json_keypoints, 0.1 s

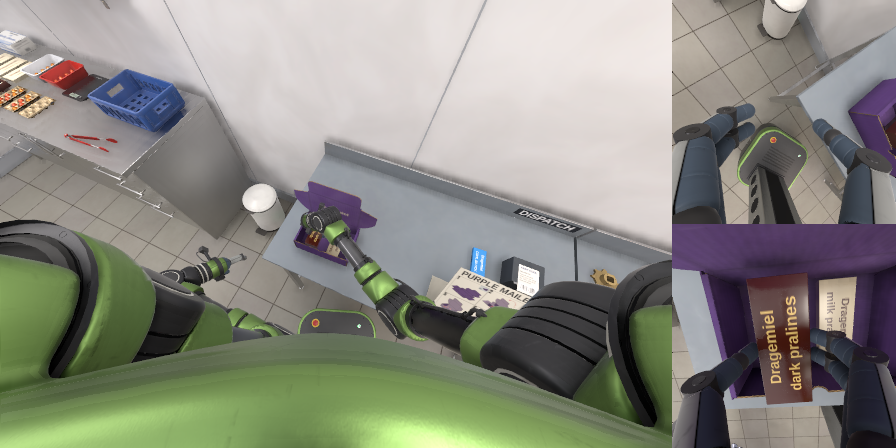R 484 111 98, 16 -6 -99, -31 -95 1, 51, tips 0 -34 145, 12 34 146, -12 34 146. L 307 401 145, 40 -4 -91, 50 -83 26, 63, tips 0 41 146, 12 -39 147, -12 -40 147. Base. Camera 95 6 962, 44 3 -90, 7 -100 0
{"right": {"points": [465.6, 117.9, 215.8, 495.4, 145.0, 97.3, 473.5, 77.1, 97.8], "thumb": [0.0, -34.3, 144.9], "index": [11.5, 34.0, 146.3], "middle": [-11.5, 34.1, 146.5]}, "left": {"points": [258.3, 406.3, 255.1, 327.7, 366.9, 156.2, 285.9, 435.8, 134.6], "thumb": [0.0, 41.0, 145.6], "index": [11.5, -39.5, 146.5], "middle": [-11.5, -39.8, 146.6]}, "base": [0.0, 0.0, 0.000]}

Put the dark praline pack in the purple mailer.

{"right": {"points": [469.8, 112.3, 153.6, 497.9, 133.0, 35.3, 480.6, 79.5, 35.2], "thumb": [0.0, -26.3, 143.7], "index": [11.5, 27.0, 145.3], "middle": [-11.5, 27.4, 145.5]}, "left": {"points": [258.1, 406.0, 255.3, 327.6, 366.5, 156.4, 285.5, 435.8, 134.8], "thumb": [0.0, 41.2, 145.6], "index": [11.5, -39.8, 146.5], "middle": [-11.5, -39.7, 146.6]}}
